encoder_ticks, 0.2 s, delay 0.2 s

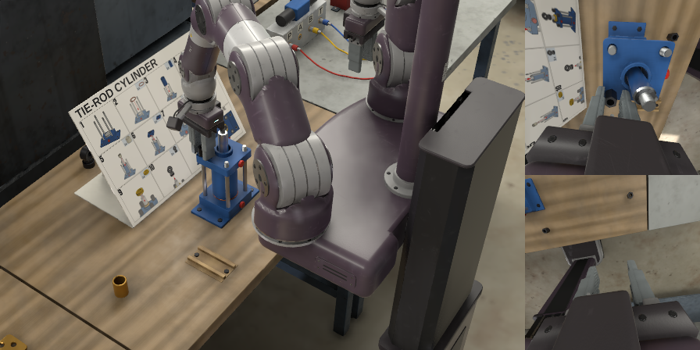R joints 46 3 32 121 0 24 -45, 247 -381 299, -1 1 -100, 0 -100 -1, 46. L joints -32 47 27 74 0 32 -67, 443 -49 172, 0 0 -100, -99 15 0, 25. Torso joints 885. Base. Camera -432 974 1321, 42 -60 -67, -82 -57 0
2568,2084,2411,3428,2046,2324,1531,46,1687,2580,2356,2895,2049,2408,1287,25,885,0,0,2048

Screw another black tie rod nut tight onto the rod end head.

2567,2097,2416,3419,2046,2315,1529,46,1687,2569,2355,2902,2048,2414,1286,25,885,0,0,2048
